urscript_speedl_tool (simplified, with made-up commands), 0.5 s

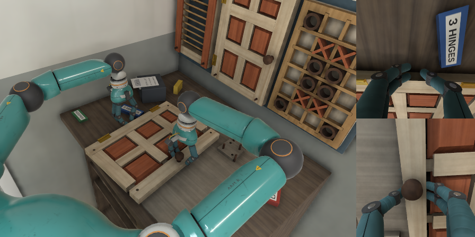R 54 705 625, -3 100 -1, -73 -2 68, 37, tips 0 -28 145, 12 26 146, -12 26 146. L -159 705 812, 15 98 -15, 69 0 72, 18, tips 0 18 146, 12 -17 147, -12 -17 147. Base. Camera 742, 4 65 76, 100 -6 0

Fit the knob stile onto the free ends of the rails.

right: speedl(in_tool([0.000, -0.039, 0.001, 0.00, 0.00, 0.00]), a=5)
right: rq_move(210)
right: set_thumb([0.000, 0.000, 0.000])
right: set_index([0.000, 0.000, 0.000])
right: set_middle([0.000, 0.000, 0.000])
left: speedl(in_tool([0.000, 0.000, 0.000, 0.00, 0.00, 0.00]), a=5)
left: rq_move(220)
left: set_thumb([0.000, 0.000, 0.000])
left: set_index([0.000, 0.000, 0.000])
left: set_middle([0.000, 0.000, 0.000])
set_base([0.000, 0.000, 0.000])
